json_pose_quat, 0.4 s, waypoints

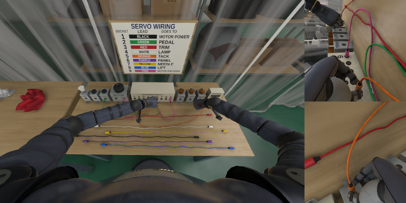R 577 -383 43, 70 -50 -51, 1 72 -70, 2, tips 13 34 124, 16 58 125, 7 44 65, -10 42 58, -22 41 53. L 580 -5 46, 71 -4 -70, 1 100 -5, 2, tips 14 -34 125, 16 -59 126, 7 -44 64, -10 -42 57, -22 -41 51. Base. Head 0 54. Camera 123 0 698, 58 0 -81, 0 -100 0
{"right": {"position": [0.577, -0.383, 0.043], "rotation": [0.351, -0.138, 0.858, -0.349], "gripper": 0.002, "thumb": [0.013, 0.034, 0.124], "index": [0.016, 0.058, 0.125], "middle": [0.007, 0.044, 0.065], "ring": [-0.010, 0.042, 0.058], "little": [-0.022, 0.041, 0.053]}, "left": {"position": [0.580, -0.005, 0.046], "rotation": [0.385, -0.005, 0.923, -0.024], "gripper": 0.002, "thumb": [0.014, -0.034, 0.125], "index": [0.016, -0.059, 0.126], "middle": [0.007, -0.044, 0.064], "ring": [-0.010, -0.042, 0.057], "little": [-0.022, -0.041, 0.051]}, "base": [0.000, 0.000, 0.000], "head": [0.000, 0.950]}

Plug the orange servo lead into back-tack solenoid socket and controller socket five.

{"right": {"position": [0.578, -0.383, 0.043], "rotation": [0.360, -0.139, 0.854, -0.349], "gripper": 0.000, "thumb": [0.014, 0.039, 0.122], "index": [0.017, 0.053, 0.123], "middle": [0.007, 0.044, 0.066], "little": [-0.021, 0.041, 0.053]}, "left": {"position": [0.581, -0.004, 0.046], "rotation": [0.385, -0.013, 0.923, -0.021], "gripper": 0.000, "thumb": [0.016, -0.040, 0.123], "index": [0.017, -0.053, 0.124], "middle": [0.006, -0.044, 0.066], "ring": [-0.010, -0.042, 0.058], "little": [-0.021, -0.041, 0.053]}}
